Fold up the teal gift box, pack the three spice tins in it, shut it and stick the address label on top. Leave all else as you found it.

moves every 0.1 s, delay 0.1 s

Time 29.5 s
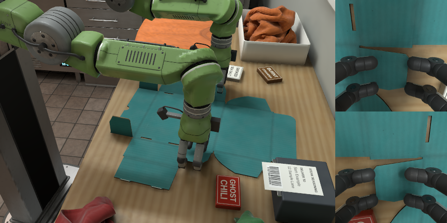C538 R517647392500600501527499596033t518475631i518523631m482523631r482475631e442575408 L538647467500600498527502596032t518525631i518477631m482477631r482525631e466582497

R503488513491500502500 L495488487509500498500t500492497
R503490514491500502500t500508497r500506499 L495490486509500497500r500493498
R503492515492500502500t500507497r500505499 L495492486508500497500
R503495514493500502500 L495494487507500498500
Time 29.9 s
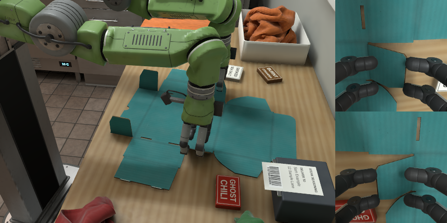C538 R518642395497599488527512596030t518478630i518523631m482523631r482478630e443573413 L537642464504599512527488596030t518523630i518477631m482477631r482522630e466580492

R502498511495500502500 L496497489505500499500
R501500508497500502500t500504499 L496500492503500500500r500497500
R500499502501500501500t500503500r500500502 L498500497500500501500t500497500
R498497498504500499500t500502501 L499498502496500502500t500498500r500499501
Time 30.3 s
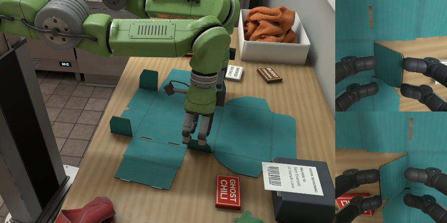C538 R519639398495598481526520595027t518480629i518523631m482523631r482481628e445571417 L536639461505598518527481595027t518520629i518477631m482477631r482520629e466578488

R497496493508500498500t500500501r500498502 L501496507492500502500t500499501r500500502
R495494489511500497500t500497502r500498501 L502495512489500503500t500502501r500502501
R494496486514501496500t500496501r500497500 L502496515486500504500t500504501r500504501
R493500485515500495500t500496501 L502500516484500505500t500504501
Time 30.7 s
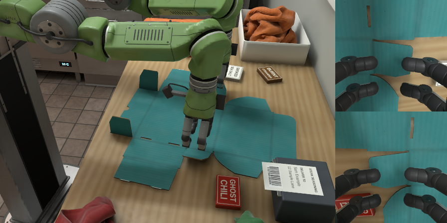C538 R518638395498600493526507596027t518480630i518523631m482523631r482479631e443571413 L537638464502600506527493596027t518520630i518477631m482477631r482520630e466579492

R494504486515500496500 L503504515485500504500
R496505489512500496500 L503505512488500503500
R497504493507500498500 L501505507493500502500
R498502498503500499500
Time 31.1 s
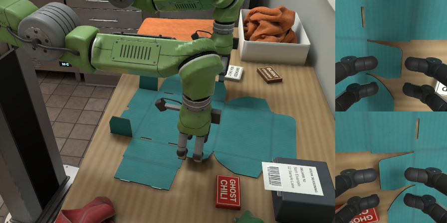C538 R517640391503599512527487596030t518477631i518523631m482523631r482477630e441572406 L539640468497599487527513595030t518523630i518477631m482477631r482523631e467580499

L499500501
hold
hold
hold
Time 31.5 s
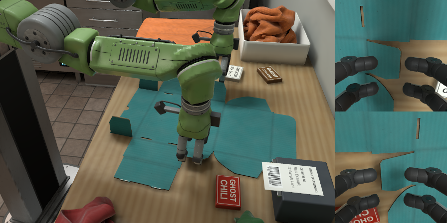C538 R517640390504599514527486595031t518477631i518523631m482523631r482477630e440572405 L539640469496599486527514595030t518523630i518477631m482477631r482523631e467580500

L498499501
hold
hold
hold
R498511498502500499500 L499511500498500501500
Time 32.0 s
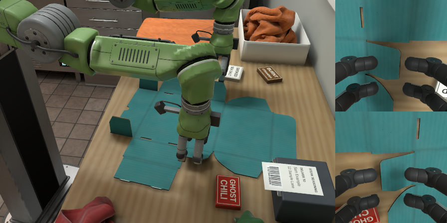C538 R517640390503599514527486595031t518477631i518523631m482523631r482477630e440572405 L538640469496599486527514595030t518523630i518477631m482477631r482523631e467581500

R498523496504500499500 L499523500496500501500
R498528498505500499500 L498528498495500501500
R500522502504500498500 L498522494495500501500
R501512510 L495512488
